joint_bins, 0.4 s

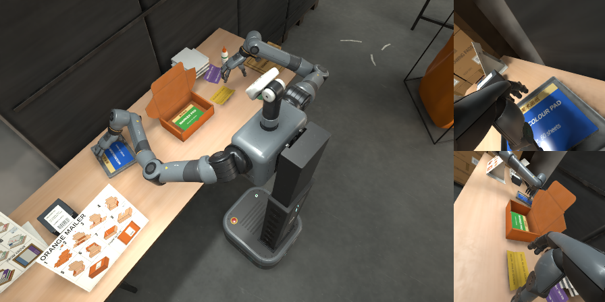R joints 6 67 9 126 93 -80 -20, 474 -285 1055, -1 1 -100, 55 84 0, 94, tips 16 -9 123, 29 102 125, 6 102 124, -18 102 121. L joints 54 47 -51 66 34 -95 104, 691 408 952, 1 2 -100, -19 -98 -2, 96, tips 17 23 117, 30 -116 117, 6 -117 119, -19 -117 114. Torso joints 688. Base. Camera -306 580 2237, 37 -36 -86, -74 -67 -4

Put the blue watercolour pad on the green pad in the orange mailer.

128 128 128 128 128 128 128 250 128 128 128 128 128 128 128 128 128 128 128 128 126 125 127 124 126 133 129 255 128 128 128 128 128 128 128 128 128 128 128 128 128 128 128 128
